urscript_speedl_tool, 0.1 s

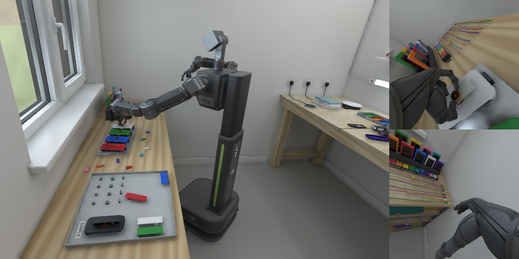R -30 443 1966, 1 100 0, -83 0 56, 81, tips 13 -11 103, 20 90 104, 5 89 105, -8 34 55, -18 33 50. L -456 682 1483, 1 100 -1, 15 -1 -99, 8, tips 4 -25 91, 26 -52 93, 5 -38 60, -9 -34 54, -18 -34 48. Base. Camera 1525, 3 42 91, 100 -8 0

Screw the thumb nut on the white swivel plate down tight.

speedl(in_tool([0.000, 0.000, 0.000, 0.00, 0.00, 0.00]), a=5) # right
rq_move(2) # right
set_thumb([0.000, 0.000, 0.000]) # right
set_index([0.000, 0.000, 0.000]) # right
set_middle([0.000, 0.000, 0.000]) # right
set_ring([0.000, 0.000, 0.000]) # right
set_little([0.000, 0.000, 0.000]) # right
speedl(in_tool([0.000, 0.000, 0.000, 0.00, 0.00, 0.00]), a=5) # left
rq_move(213) # left
set_thumb([0.040, 0.006, 0.000]) # left
set_index([-0.041, -0.011, 0.000]) # left
set_middle([0.000, 0.000, 0.000]) # left
set_ring([0.000, 0.000, 0.000]) # left
set_little([0.000, 0.000, 0.000]) # left
set_base([0.000, 0.000, 0.00])
